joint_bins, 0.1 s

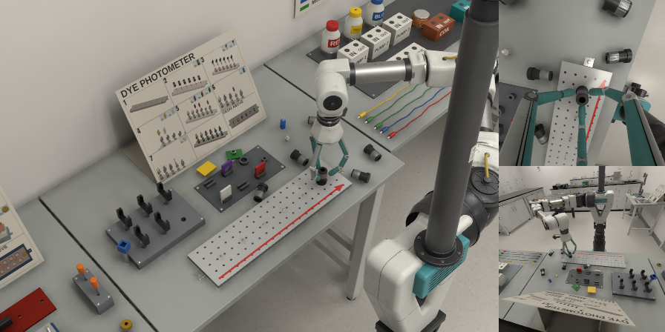R joints 103 57 -100 108 -88 86 66, 487 -218 57, -1 0 -100, -96 27 1, 34, tips 0 -23 200, 20 12 200, -20 12 199. Torso joints 269. Base. Camera -278 705 1406, 51 -43 -75, -65 -76 0

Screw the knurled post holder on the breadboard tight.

129 128 126 128 128 127 86 49 128 128 128 128 128 128 128 128 128 129 128 128 128
